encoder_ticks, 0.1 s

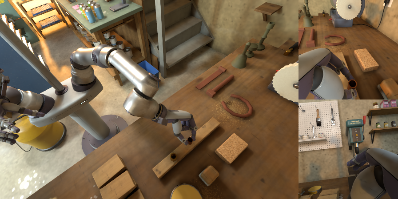R joints -45 4 146 41 -58 4, 424 -68 219, 66 56 -50, 74 -40 54, 106, tips 16 -12 136, 28 115 137, 5 116 138, -18 116 134. L joints 3 57 34 123 -56 -67, 784 356 72, 62 -10 -78, -3 -99 11, 0, tips 16 -35 136, 24 -64 138, 5 -32 79, -11 -28 70. Camera 888 171 611, -53 28 -80, 60 79 -12
1540,2092,3711,2520,1385,2089,106,16,-12,136,28,115,137,5,116,138,-18,116,134,2080,2694,2439,3452,1407,1287,0,16,-35,136,24,-64,138,5,-32,79,-11,-28,70

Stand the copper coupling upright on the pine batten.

1541,2092,3711,2520,1385,2089,106,16,-12,136,28,115,137,5,116,138,-18,116,134,2081,2693,2446,3448,1412,1293,0,18,-45,134,23,-55,135,5,-31,79,-11,-28,70
